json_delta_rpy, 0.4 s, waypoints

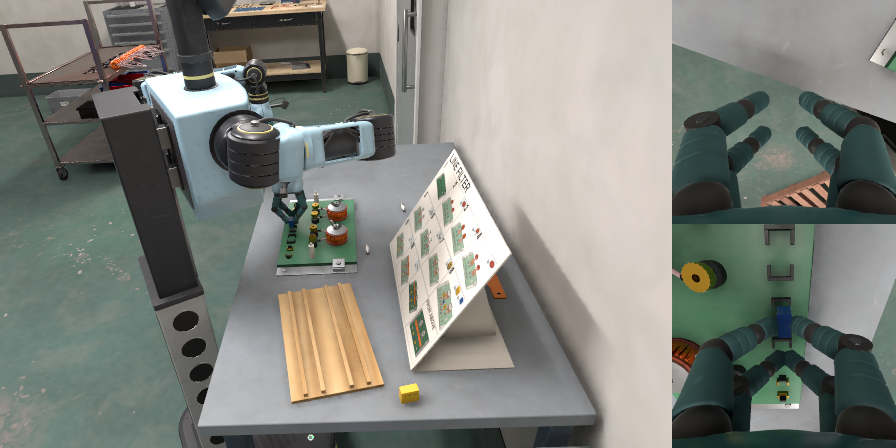R 244 93 49, 0 0 -100, -88 48 0, 6, tips 18 -11 130, 19 12 130, -19 6 131, -19 -4 131. L 299 403 149, 0 0 -100, -16 -99 0, 25, tips 19 20 131, 19 -20 131, -19 -20 131, -19 20 131. Base. Camera -151 -980 713, 38 76 -53, 88 -47 -6

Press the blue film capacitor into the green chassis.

{"right": {"position": {"x": 0.2, "y": -2.2, "z": -1.9}, "grip": 0.00, "thumb": {"thumb_x": 0.0, "thumb_y": 12.8, "thumb_z": -5.9}, "index": {"index_x": 0.0, "index_y": -20.5, "index_z": -10.9}, "middle": {"middle_x": 0.0, "middle_y": -21.3, "middle_z": -13.0}, "ring": {"ring_x": 0.0, "ring_y": 21.7, "ring_z": -13.5}}, "left": {"position": {"x": 0.0, "y": -0.1, "z": 0.0}, "rotation": {"roll": 0.1, "pitch": 0.0, "yaw": 0.0}, "index": {"index_x": 0.0, "index_y": 0.2, "index_z": 0.0}, "middle": {"middle_x": 0.0, "middle_y": 0.3, "middle_z": -0.8}, "ring": {"ring_x": 0.0, "ring_y": -0.2, "ring_z": -0.1}}, "base": {"forward": 0.1, "left": -0.1, "turn_left": 0.0}}
